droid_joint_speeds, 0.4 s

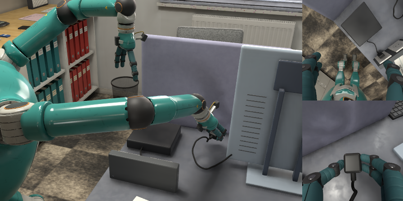R joints 120 60 -104 66 99 -34 106, 782 -229 68, 59 20 -78, 32 -95 0, 29, tips 0 -23 145, 12 23 146, -12 23 146. L joints 152 36 -88 70 -57 98 -23, 499 -36 312, 0 0 -100, 0 -100 0, 126, tips 0 75 145, 12 -74 147, -12 -74 147. Torso joints 346. Camera 58 -1089 768, 41 79 -45, 89 -45 1

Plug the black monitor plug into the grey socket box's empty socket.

[-0.07, 0.68, 0.21, 0.73, 0.29, 0.00, -0.84, 0.88, 0.000, 0.000, 0.000, 0.000, 0.000, 0.000, 0.000, 0.000, 0.000, 0.00, 0.00, 0.00, 0.00, 0.00, 0.00, 0.00, 0.00, 0.000, 0.000, 0.000, 0.000, 0.000, 0.000, 0.000, 0.000, 0.000, 0.001]
